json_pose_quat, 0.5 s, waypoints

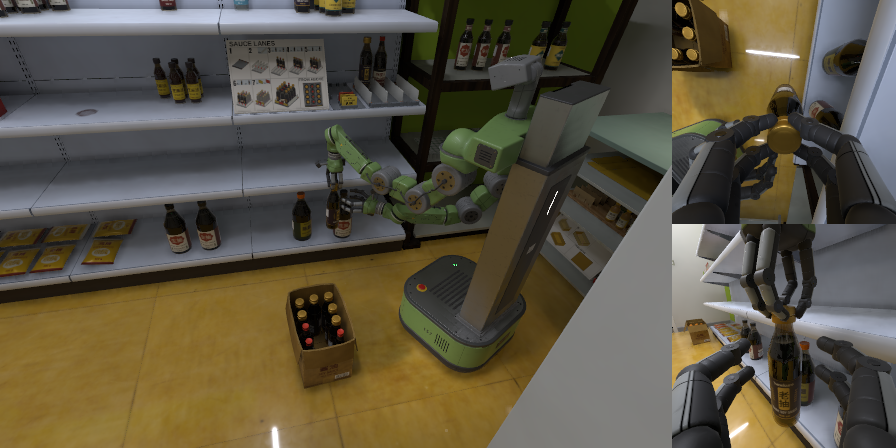R 574 231 558, 91 41 0, 41 -91 0, 74, tips 18 -45 147, 18 45 147, -18 45 146, -18 -44 147. L 643 262 605, 0 -1 -100, 93 -37 1, 10, tips 21 11 144, 18 -15 145, -18 -16 145, -18 17 146. Base. Camera -497 1189 1489, 61 -51 -60, -62 -78 3
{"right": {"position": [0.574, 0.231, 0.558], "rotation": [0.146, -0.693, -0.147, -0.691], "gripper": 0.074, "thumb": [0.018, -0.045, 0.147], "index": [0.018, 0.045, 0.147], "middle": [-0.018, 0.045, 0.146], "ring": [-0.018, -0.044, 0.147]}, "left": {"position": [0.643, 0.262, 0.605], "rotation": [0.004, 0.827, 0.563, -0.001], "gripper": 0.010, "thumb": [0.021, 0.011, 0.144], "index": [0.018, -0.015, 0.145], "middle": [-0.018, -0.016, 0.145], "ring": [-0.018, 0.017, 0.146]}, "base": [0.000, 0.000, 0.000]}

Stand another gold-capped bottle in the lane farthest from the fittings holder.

{"right": {"position": [0.607, 0.245, 0.560], "rotation": [0.149, -0.692, -0.149, -0.690], "gripper": 0.062, "thumb": [0.018, -0.038, 0.147], "index": [0.018, 0.038, 0.147], "middle": [-0.018, 0.038, 0.146], "ring": [-0.018, -0.038, 0.147]}, "left": {"position": [0.643, 0.262, 0.608], "rotation": [0.005, 0.826, 0.563, -0.001], "gripper": 0.000, "thumb": [0.018, -0.016, 0.127], "index": [0.018, 0.026, 0.117], "middle": [-0.018, 0.027, 0.116], "ring": [-0.018, -0.027, 0.116]}}
